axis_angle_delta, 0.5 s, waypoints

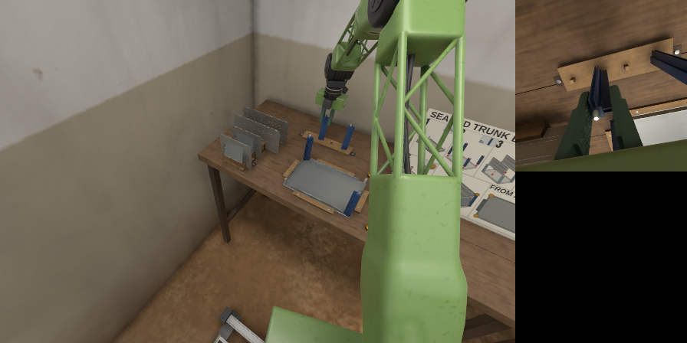R 917 174 104, 0 0 -100, -32 -95 0, 23. Camera 17 217 706, 66 19 -73, 28 -96 0

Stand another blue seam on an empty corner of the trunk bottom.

position: -1.8 -1.6 3.6; rotation: 0.00 0.00 1.00 15.5; gripper: 0.0
